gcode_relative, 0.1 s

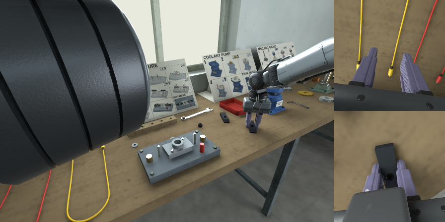R 182 -377 15, 0 0 -100, -67 -74 0, 26. L 251 330 155, 0 0 -100, 0 100 0, 40. Base. Camera -206 190 414, 82 -34 -46, -42 -91 -7

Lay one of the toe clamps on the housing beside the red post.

T1 G91 G1 X0.0 Y0.0 Z13.0 A0.0 B0.0 C0.0 S0.2
